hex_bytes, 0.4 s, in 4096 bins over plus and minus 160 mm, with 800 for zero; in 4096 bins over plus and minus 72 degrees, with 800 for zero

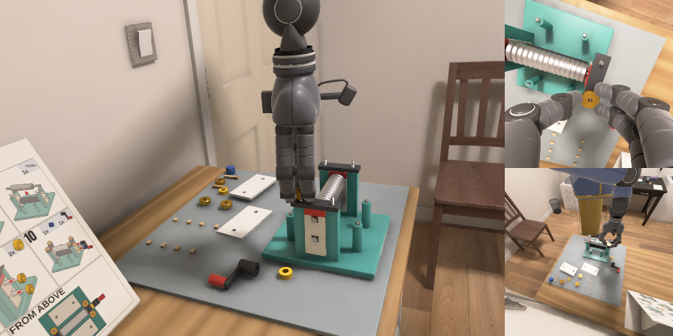R 52 281 587, 1 100 0, -19 0 -98, 15, tips 0 -20 176, 15 16 177, -15 18 178. Camera 429, -3 38 92, 100 8 0

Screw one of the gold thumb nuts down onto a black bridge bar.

8138097FE7FC7FEC5EFF1800800800800800800800800800
